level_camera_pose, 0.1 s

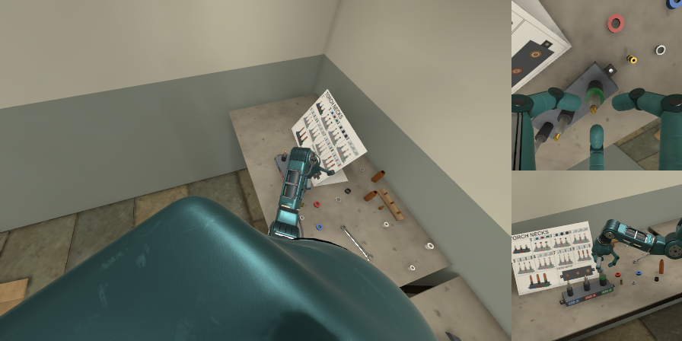R 212 712 397, 1 100 2, -82 2 -58, 43, tips 0 -30 136, 26 15 137, -26 15 137. Base. Camera 834, 0 85 53, 100 0 0
R553678349501600502418502442043t500500500i500500500m500500500 B500500500

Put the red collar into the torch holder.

R557677346501600501410502456044m501500500
